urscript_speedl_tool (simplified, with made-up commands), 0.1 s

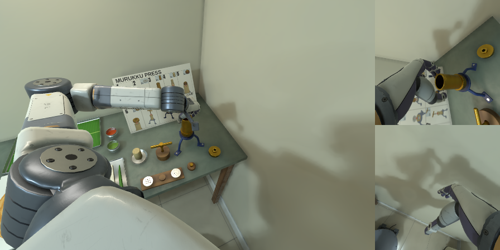R 306 169 -17, 0 100 0, 93 0 37, 96, tips 15 -12 123, 21 106 124, 4 106 125, -13 107 122, -28 104 102. L -5 483 492, -24 92 29, -75 1 -66, 58, tips 15 -10 124, 24 -83 125, 7 -84 125, -10 -40 66, -22 -39 59. Base. Head 39 47. Camera 685, 0 74 68, 100 0 0

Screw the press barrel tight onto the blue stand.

right: speedl(in_tool([0.000, 0.000, 0.000, 0.00, 0.00, 0.00]), a=5)
right: rq_move(0)
right: set_thumb([0.000, 0.000, 0.000])
right: set_index([0.000, 0.000, 0.000])
right: set_middle([0.000, 0.000, 0.000])
right: set_ring([0.000, 0.000, 0.000])
right: set_little([0.000, 0.000, 0.000])
left: speedl(in_tool([-0.001, 0.001, 0.021, -0.23, 0.84, -0.91]), a=5)
left: rq_move(101)
left: set_thumb([0.000, 0.000, 0.000])
left: set_index([0.000, 0.000, 0.000])
left: set_middle([0.000, 0.000, 0.000])
left: set_ring([0.000, 0.000, 0.000])
left: set_little([0.000, 0.000, 0.000])
set_base([0.000, 0.000, 0.00])
set_head([0.00, 0.00])
